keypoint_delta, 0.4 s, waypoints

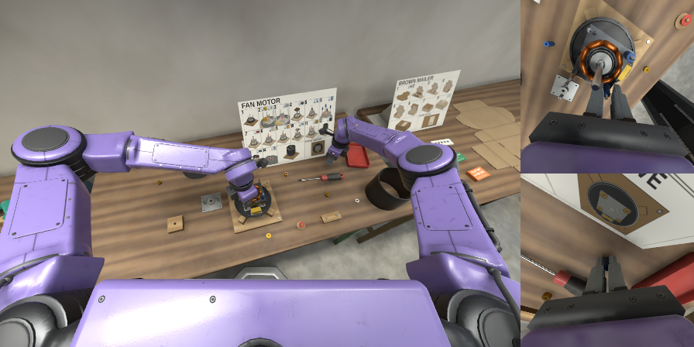R 328 690 509, 1 100 -1, 60 0 80, 11. L -52 571 258, 1 100 0, 56 0 -83, 18. Base. Head 0 57. Camera 714, 0 84 54, 100 0 0

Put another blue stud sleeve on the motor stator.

R482464490506500509494499492 L494463504500499500500499500 B500500500 E500499
